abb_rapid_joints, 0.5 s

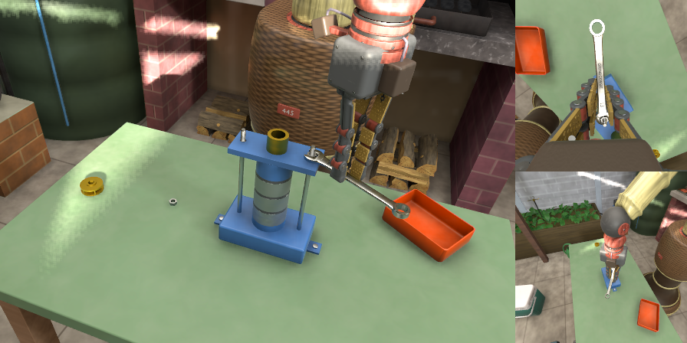R joints -22 21 28 80 0 51 -44, 616 241 207, 0 0 -100, 92 -40 0, 13. Torso joints 258. Camera 1091 317 547, -72 -31 -62, -44 89 6
MoveAbsJ [-22.4,21.1,27.8,79.7,-0.2,51.1,-44.1], vmax, fine, tool0;
g_MoveTo 13.4;
Set_torso [257.7];

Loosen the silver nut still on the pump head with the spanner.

MoveAbsJ [-22.7,20.6,27.9,80.2,0.1,51.4,-49.6], vmax, fine, tool0;
g_MoveTo 0.0;
